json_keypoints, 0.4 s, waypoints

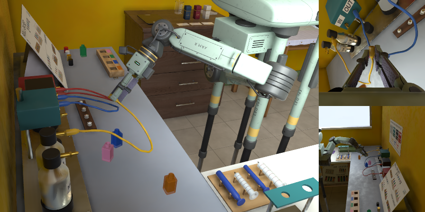R 697 81 183, 66 9 -75, -51 -67 -53, 14. Base. Camera 985 868 674, -42 -74 -53, -89 44 9
{"arm": {"points": [618.0, 70.5, 273.0, 705.5, 92.9, 192.2, 687.8, 69.9, 173.9]}, "base": [0.0, 0.0, 0.000]}

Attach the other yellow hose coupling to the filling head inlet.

{"arm": {"points": [707.6, 95.6, 296.6, 769.7, 115.3, 195.3, 764.9, 96.0, 190.7]}, "base": [-0.3, 0.0, 0.000]}
